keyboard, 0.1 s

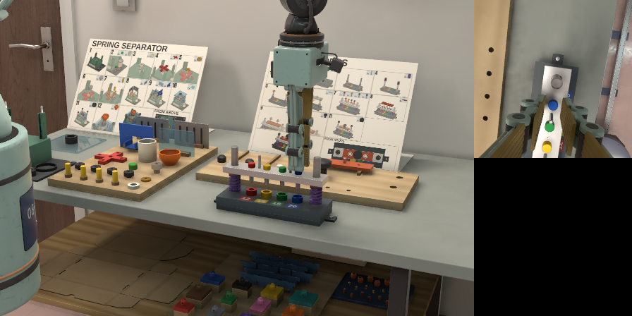R 134 448 1414, 1 100 0, -41 0 -91, 26. Base. Camera 579, 0 30 95, 100 0 0

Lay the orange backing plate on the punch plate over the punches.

> d5 r12 w9
